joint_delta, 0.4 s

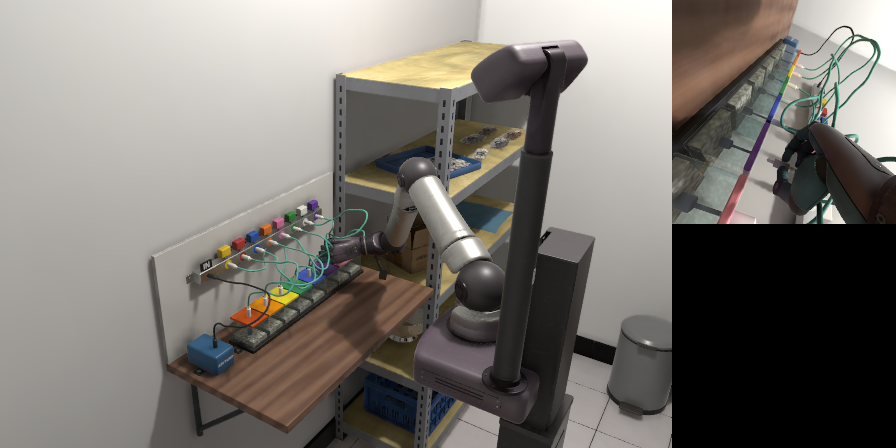R joints 34 64 -8 81 -77 -77 -39, 665 -222 986, 96 -4 -28, 7 99 9, 1, tips 18 34 107, 19 56 108, 7 45 63, -11 43 56, -22 41 51. Torso joints 760. Base. Camera -328 1153 1854, 51 -76 -41, -83 -56 0

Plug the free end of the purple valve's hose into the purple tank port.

R497505500500505506492499t502518489i503484490m500499500r500500500l501499501 B500500500
